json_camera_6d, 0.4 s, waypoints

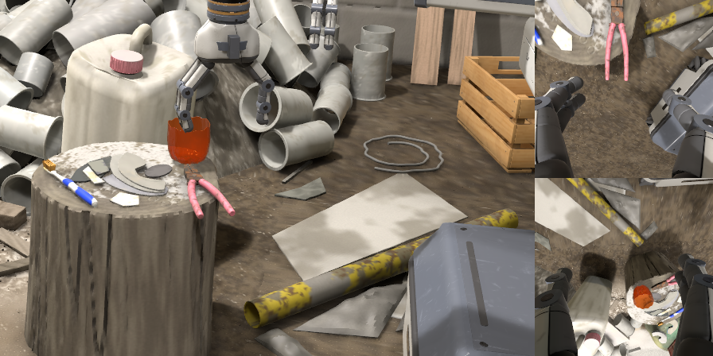R 96 -248 1487, -5 92 40, -12 39 -91, 126, tips 0 -75 146, 12 74 147, -12 74 147. L -63 -90 1313, -5 91 41, 95 -7 29, 98, tips 0 58 145, 12 -57 147, -12 -57 146. Camera 890, 5 -92 -40
{"right": {"position": [0.096, -0.248, 1.487], "rotation": [0.991, 0.090, -0.095, -0.123, 0.388, -0.914], "gripper": 0.126, "thumb": [0.000, -0.075, 0.146], "index": [0.012, 0.074, 0.147], "middle": [-0.012, 0.074, 0.147]}, "left": {"position": [-0.063, -0.090, 1.313], "rotation": [-0.293, -0.407, 0.865, 0.955, -0.075, 0.288], "gripper": 0.098, "thumb": [0.000, 0.058, 0.145], "index": [0.012, -0.057, 0.147], "middle": [-0.012, -0.057, 0.146]}}

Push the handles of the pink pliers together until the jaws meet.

{"done": true}
